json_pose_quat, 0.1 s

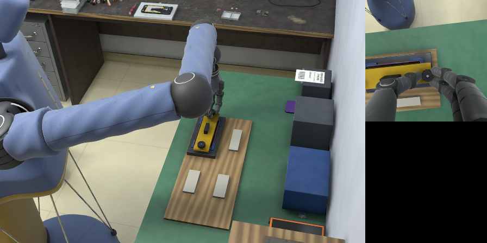R 712 141 888, 1 1 -100, 46 89 1, 18, tips 0 -20 176, 15 21 178, -15 19 178. Camera 577 -1273 2140, 1 74 -68, 100 -6 -5
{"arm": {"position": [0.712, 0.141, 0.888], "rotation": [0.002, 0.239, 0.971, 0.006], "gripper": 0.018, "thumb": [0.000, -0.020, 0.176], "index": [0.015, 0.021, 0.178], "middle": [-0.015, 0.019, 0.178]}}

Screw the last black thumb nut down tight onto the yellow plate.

{"arm": {"position": [0.713, 0.142, 0.889], "rotation": [0.002, 0.444, 0.896, 0.005], "gripper": 0.003, "thumb": [0.000, -0.009, 0.172], "index": [0.015, 0.012, 0.175], "middle": [-0.015, 0.010, 0.175]}}
